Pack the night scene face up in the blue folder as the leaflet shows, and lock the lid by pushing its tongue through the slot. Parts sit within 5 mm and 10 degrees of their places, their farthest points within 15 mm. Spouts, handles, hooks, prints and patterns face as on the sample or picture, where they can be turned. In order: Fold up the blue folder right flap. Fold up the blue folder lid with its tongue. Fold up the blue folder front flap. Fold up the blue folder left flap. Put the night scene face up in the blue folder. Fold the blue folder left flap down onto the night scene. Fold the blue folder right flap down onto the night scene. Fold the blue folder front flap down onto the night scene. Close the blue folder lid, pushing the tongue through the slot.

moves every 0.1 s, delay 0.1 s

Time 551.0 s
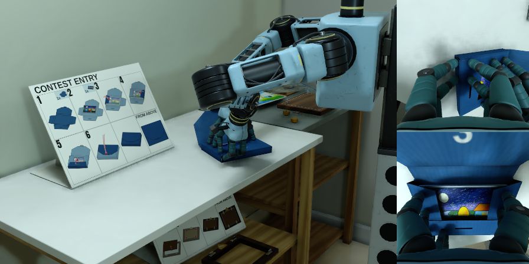C518 R526648673500600500589500545111t518426627i519575626m481575626r481425627e576564723 L522648644481590538458457580017t518517631i519484631m481484631r481517631e509574555

Lr500499500
Rt501500499r500501500
R501499500 Li500499500
R501492500
R501484500t500504503i500494504m500494504r500505503
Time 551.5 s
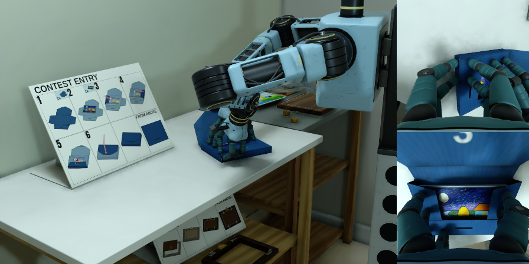C518 R526648673500600500589500545111t519426627i519574627m481574627r481426627e576564723 L522648644481590538459457580017t518517631i519484631m481484631r481517631e509574555

R501475499500503500500t500510505i500487505m500487505r500511505 L501501499
R502469498500507500500t500510504i500486504m500486504r500511504 Lt500499500m500500501
R503461497500513500500t500512502i500487502m500487502r500511502e503480503 Li500501500e500501499
R503456496500518499500t500514501i500487501m500487501r500514501
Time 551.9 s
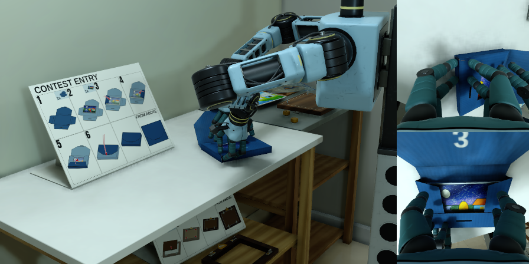C518 R526641673500600500591500542111t519434630i519565631m481565631r481434630e577561724 L522648644481590538459457580017t518517631i519483631m481484631r481517631e509574555

R501458500500522499500t500513500i500488500m500488500r500512500 Lt500498500r500499500
R498464506499524498500t500512500i500489500m500489500r500512500
R495473512499524498500t500503501i500496501m500496501r500505501
R492479517499524498500t500515500i500478500m500478500r500522500
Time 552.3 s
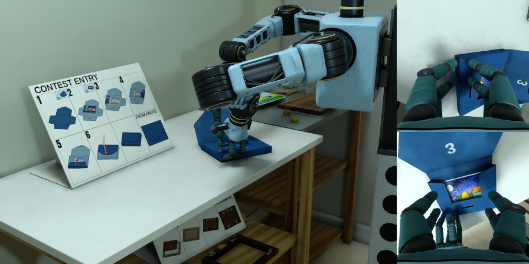C518 R526627673500600500598500520085t519450631i519551631m481551631r481448631e579554726 L522648644481590538459457580017t518517632i519484631m481484632r481516631e509574555

R490483520499524498500t500504500i500496500m500496500r500504500 Lm500500499
R490485520499524498500t500502499i500499499m500499499r500502499 Lt500498499
R490485521499524499500i500506499m500506499
R489486521499524499500
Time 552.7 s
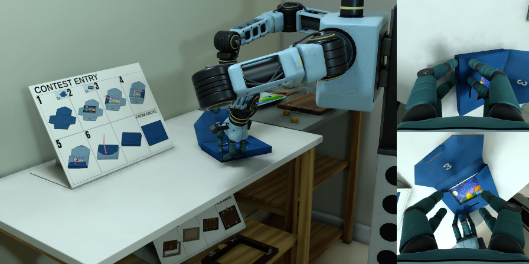C518 R523620679502600498600497491068t519457631i519542632m481542632r481458632e581552727 L522648644481590538459457580017t518516632i519484631m481484631r481516631e509574555

R489487522499524499500
R488489524499524498500
R486491526499524498500
R485494528499524499500
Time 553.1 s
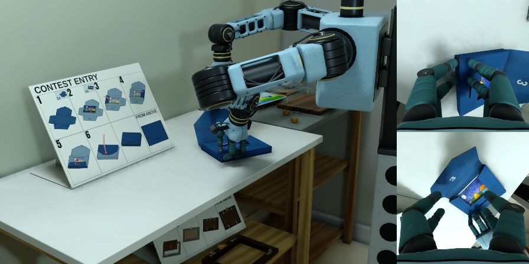C518 R519616687503600495593495464074t519455631i519545631m481545631r481455631e582551728 L522648644481590538459457580016t518516631i519484631m481483631r481516631e509574555

R482498531500524499500 Lr500500499
R480502534501524499500
R478505537501524499500 Li500501499
R478507538501524499500
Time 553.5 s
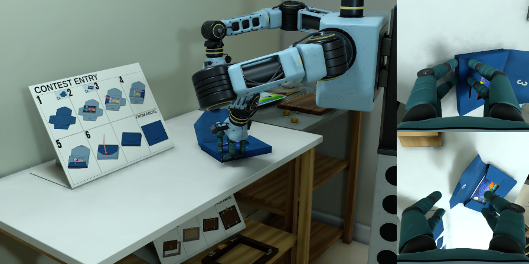C518 R513615697504600493579493439074t519455631i519545631m481545631r481455631e582552728 L522648644481590538459457580016t518516631i519484631m481483631r481516631e509574555

R477508539501523499500
R478510538502523499500 Lt501499500r500500501
R481520531501520498500
R486532522499516498500
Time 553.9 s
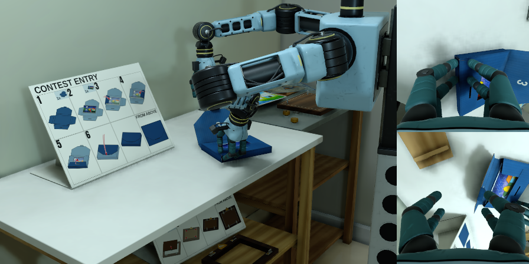C518 R505618710504600493559492419074t519455631i519545631m481545631r481455631e578554725 L522648644481590538459457580016t519516631i519484631m481484631r481516630e509574555

R494544510497510498500
R501548498495505498500
R509535483494501497500 Li500500501
R516516470493500496500e503505502 Lt500499500
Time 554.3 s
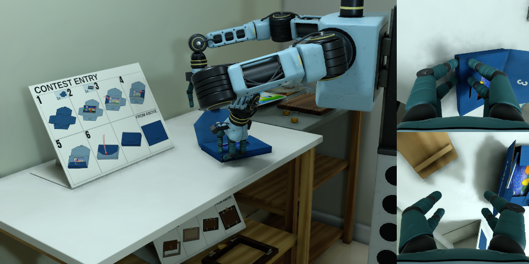C518 R502630715506599489545487412074t519455631i519545631m481545631r481455631e574561721 L522648644481590538459457580016t519516631i519484631m481484631r481516631e509574555

R520500461492500496500
R522493458492500496500
R523494457492500497500
R523497457494499497500 Lt499499499
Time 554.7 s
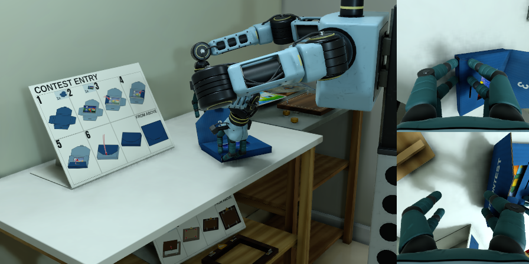C518 R507634704510598480544478413074t519455631i519545631m481545631r481455631e576562723 L522648644481590538459457580016t519516631i519484631m481484631r481516631e509574555

R523503457495499497500 Li500500499r500500499
R522509458496500497500
R519517463495500498500
R515522467495500498500
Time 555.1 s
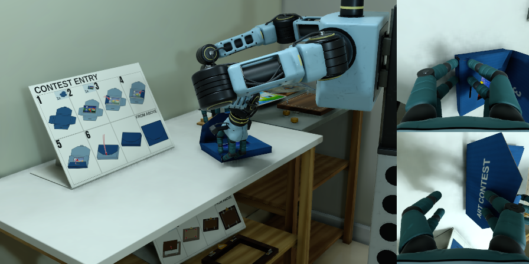C518 R515634690513596475544472415074t519455631i519545631m481545631r481455631e578562726 L522648644481590538458457580016t518516630i519484631m481484631r481516631e509574555

R509526473495500498500 Lt500501500
R505527478496500498500 Lt500497499i500505498m500506498r500495498
R503521484497500499500 Lt500494498i500510497m500511496r500490497
R503513488 Lt500490497i500515494m500516494r500485494
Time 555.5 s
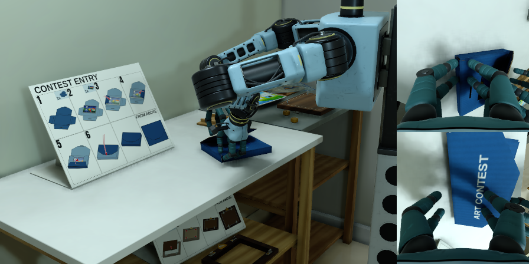C518 R518643680516594470543466416074t519455631i519545631m481545631r481455631e577567724 L522648644481590538458457580015t518516630i519485630m481484631r481516630e509574555

R504505490501500501500 Lt500496499i500507498m500507498r500493498
R505501491504500502500 Lt500499500i500504499m500504499r500496499
R505500491506500503500 Lm500503499r500499500
R505500493506500503500 Lt500499500i500503499m500504499r500498500
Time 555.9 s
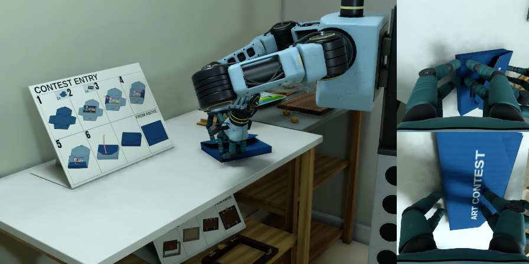C518 R520646676515594470543466416074t519455631i519545631m481545631r481455631e576568723 L522648644481590538458457580007t518512629i519489629m481489630r481510628e509574555

R504499495505500502500m500500499 Lt500500501i500502500m500502500r500500501
R503499497503500502500 Lt500501501i500500501m500501500r500501501
Li500499501m500499500r500502502
Rm500500501 Lt500502500r500503501
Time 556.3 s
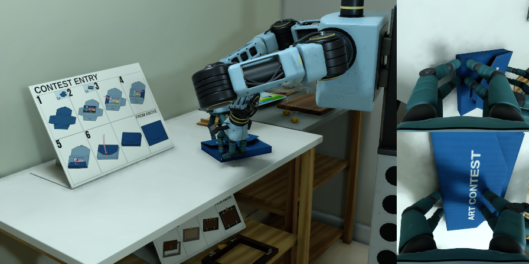C518 R521646674513596476544473414074t519455631i519545631m481545631r481454631e576567723 L522648644481590538458457580007t518512630i519489630m481489630r481510629e509574555

Lt500501500r500502501
Lt500502500i500497500m500498500r500504501
Lt500503501i500495501m500496501r500507503
Li500496501r500508503
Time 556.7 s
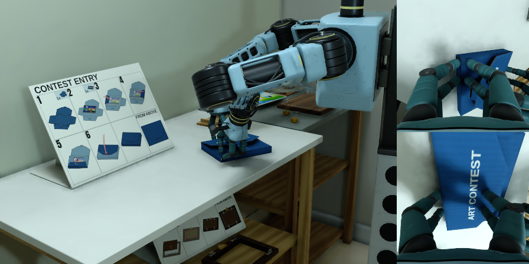C518 R521646674512596476544473414074t519455631i519545631m481545632r481454631e576567723 L522648644481590538458457580011t518514630i519487630m481487630r481511629e509574555

R500500499501500500500m500500499r500501500 Lr500508503
hold
R501500499502500501500
R501500498503500502500r500502500 Lt501500500r500499500
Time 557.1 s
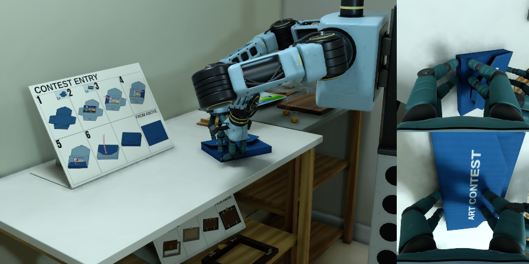C518 R521646674512596477544474414074t519455631i519545631m481545631r481454631e576567723 L522648644481590538458457580016t518516631i519484631m481484631r481518632e509574555

R502501498505500503500r500501500 Lr500498499
R502501497505500503500 Lr500497499
R502502497506500503500 Lt500500501
R502502497506500503500r500501500
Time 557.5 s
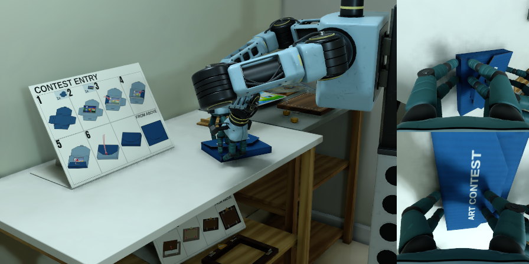C518 R521647674509598482545479413074t519455631i519545631m481545631r481455631e576566723 L522648644481590538458457580016t519516631i519484631m481484631r481517631e509574555

R502502497506500503500
R502502498505500503500
R502502498505500502500
hold
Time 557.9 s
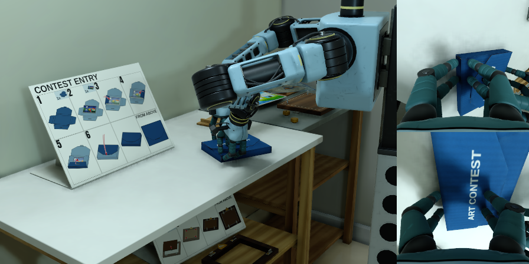C518 R521647673506599488545487412074t519455631i519545631m481545631r481455631e575564722 L522648644481590538458457580016t519516631i519484631m481484631r481516631e509574555

R501501499 Lt500501500
Ri500499499r500502500
Ri500499500m500500501r500502501
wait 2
R500496502 L502496497
R499490504r500502500 L503491494
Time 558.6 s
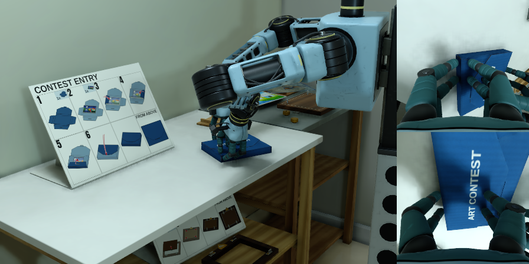C518 R521647673505599490545488412074t519455631i519545631m481545631r481455632e574564722 L522648644481590538458457580016t519516631i519484631m481484631r481516631e509574555

R500483507 L503486491499500500500
R503477509t500494500i500507500m500506500r500494499 L503482489498500499500t500505500i500494500m500494500r500506500
R508469515t500482500i500519500m500518499r500481499 L502475486496500498500t500517500i500482500m500482500r500518500
R513460520501500501500t500481500i500522500m500522499r500477499 L499467483494500497500t500528500i500471500m500471500r500529500e499476489
